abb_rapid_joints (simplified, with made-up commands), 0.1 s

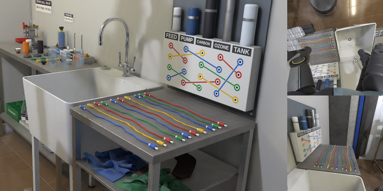R joints -7 10 28 91 -5 80 -55, 559 304 1441, 1 0 -100, -3 100 0, 152, tips 0 -89 176, 30 121 160, 0 87 179, -30 121 160. Torso joints 632. Base. Camera 209 -1335 1436, 40 87 -30, 91 -40 5
MoveAbsJ [-7.1,10.1,28.4,91.2,-5.3,79.6,-55.5], v10, fine, tool0;
g_MoveTo 152.2;
Set_thumb [0.0,-88.9,176.4];
Set_index [30.3,121.0,160.3];
Set_middle [0.0,86.6,178.5];
Set_ring [-30.3,121.0,160.3];
Set_torso [631.9];
Set_base [0.0,0.0,0.0];

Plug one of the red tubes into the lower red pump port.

MoveAbsJ [-4.4,9.3,27.4,97.7,-5.4,72.2,-62.1], v400, fine, tool0;
g_MoveTo 134.1;
Set_thumb [0.0,-77.9,176.4];
Set_index [30.3,124.7,156.7];
Set_middle [0.0,76.6,178.5];
Set_ring [-30.3,124.7,156.7];
